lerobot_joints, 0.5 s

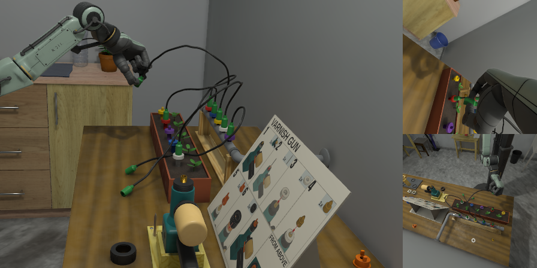R joints -79 7 121 5 -80 -49, 179 539 219, 43 28 -86, -48 87 4, 3, tips 21 39 128, 24 69 130, 8 54 75, -14 51 68. Torso joints 726. Base. Camera 1332 -272 564, -69 64 -33, 66 74 7
{"j1.pos": -78.8, "j2.pos": 7.3, "j3.pos": 120.5, "j4.pos": 5.3, "j5.pos": -79.6, "j6.pos": -48.8, "grip.pos": 3, "thumb_x.pos": 21.4, "thumb_y.pos": 39.4, "thumb_z.pos": 128.3, "index_x.pos": 24.5, "index_y.pos": 69.3, "index_z.pos": 130.1, "middle_x.pos": 8.2, "middle_y.pos": 54.0, "middle_z.pos": 75.3, "ring_x.pos": -14.2, "ring_y.pos": 51.3, "ring_z.pos": 67.6, "t1.pos": 725.8, "forward.pos": 0.0, "left.pos": 0.0, "turn_left.pos": 0.0}

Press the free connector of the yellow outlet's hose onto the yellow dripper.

{"j1.pos": -92.6, "j2.pos": 8.0, "j3.pos": 107.5, "j4.pos": -20.1, "j5.pos": -55.3, "j6.pos": -41.4, "grip.pos": 0, "thumb_x.pos": 23.8, "thumb_y.pos": 55.0, "thumb_z.pos": 120.6, "index_x.pos": 27.2, "index_y.pos": 54.8, "index_z.pos": 122.0, "middle_x.pos": 8.2, "middle_y.pos": 53.6, "middle_z.pos": 76.0, "ring_x.pos": -14.3, "ring_y.pos": 51.4, "ring_z.pos": 67.7, "t1.pos": 725.7, "forward.pos": -0.1, "left.pos": 0.0, "turn_left.pos": 0.0}
